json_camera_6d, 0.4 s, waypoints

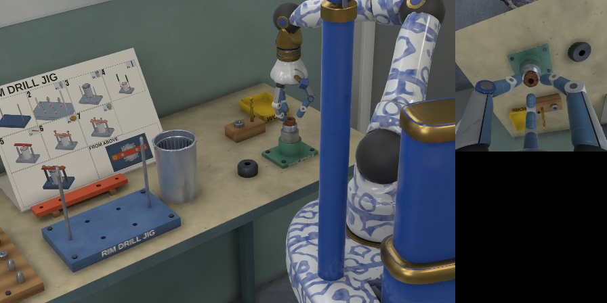R 157 -101 1884, 5 87 49, -98 -5 18, 36, tips 0 -26 147, 23 13 147, -22 13 146. Base. Camera 982, -5 -87 -50
{"arm": {"position": [0.157, -0.101, 1.884], "rotation": [-0.180, 0.494, -0.850, -0.982, -0.045, 0.181], "gripper": 0.036, "thumb": [0.000, -0.026, 0.147], "index": [0.023, 0.013, 0.147], "middle": [-0.022, 0.013, 0.146]}, "base": [0.000, 0.000, 0.000]}

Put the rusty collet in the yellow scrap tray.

{"arm": {"position": [0.160, -0.084, 1.893], "rotation": [-0.179, 0.494, -0.851, -0.982, -0.045, 0.181], "gripper": 0.029, "thumb": [0.000, -0.022, 0.147], "index": [0.018, 0.010, 0.147], "middle": [-0.019, 0.011, 0.146]}, "base": [0.000, 0.000, 0.000]}
